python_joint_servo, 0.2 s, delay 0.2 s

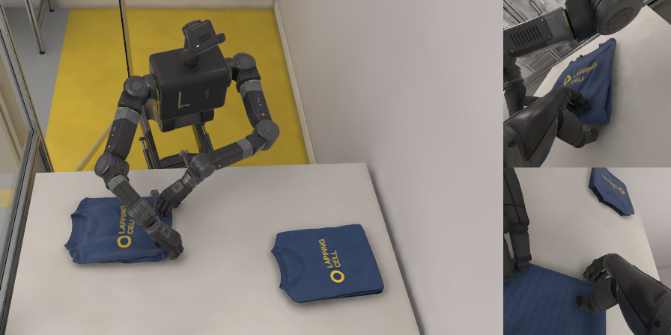R joints 76 34 -36 60 70 -90 -42, 642 -297 819, -9 -12 -99, 57 80 -15, 40, tips 15 19 125, 21 74 125, 4 74 125, -12 75 122, -28 77 110. L joints 87 -3 -79 75 77 -51 -4, 482 -236 819, 2 -16 -99, -18 97 -16, 40, tips 15 -19 124, 21 -74 126, 4 -74 125, -13 -74 122, -28 -77 109. Torso joints 167. Base. Camera 1646 -548 2465, -57 31 -76, 40 91 8
right.servo_j([1.334, 0.591, -0.636, 1.049, 1.228, -1.565, -0.729])
right.gripper.move(0.040)
right.move_thumb(0.015, 0.019, 0.125)
right.move_index(0.021, 0.074, 0.125)
right.move_middle(0.004, 0.074, 0.125)
right.move_ring(-0.012, 0.075, 0.122)
right.move_little(-0.028, 0.077, 0.110)
left.servo_j([1.524, -0.053, -1.387, 1.317, 1.346, -0.894, -0.067])
left.gripper.move(0.040)
left.move_thumb(0.015, -0.019, 0.124)
left.move_index(0.021, -0.074, 0.126)
left.move_middle(0.004, -0.074, 0.125)
left.move_ring(-0.013, -0.074, 0.122)
left.move_little(-0.028, -0.077, 0.109)
torso.move(0.167)
base.move(0.000, 0.000, 0.000)

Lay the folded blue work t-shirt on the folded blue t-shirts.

right.servo_j([1.301, 0.609, -0.608, 1.073, 1.251, -1.537, -0.742])
right.gripper.move(0.041)
right.move_thumb(0.016, 0.019, 0.124)
right.move_index(0.020, 0.076, 0.126)
right.move_ring(-0.012, 0.074, 0.122)
left.servo_j([1.542, -0.082, -1.396, 1.277, 1.362, -0.938, -0.072])
left.move_thumb(0.015, -0.020, 0.124)
left.move_index(0.021, -0.075, 0.125)
left.move_middle(0.004, -0.075, 0.125)
left.move_ring(-0.013, -0.075, 0.121)
